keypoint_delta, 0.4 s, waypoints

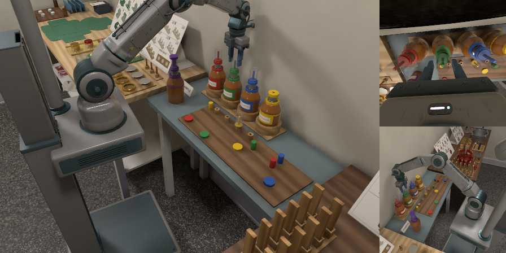R 190 583 1220, 0 100 0, 55 0 -83, 46. Base. Camera 816, -1 61 79, 100 2 0

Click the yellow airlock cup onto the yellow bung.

R500442484500500500500500500 B500500500
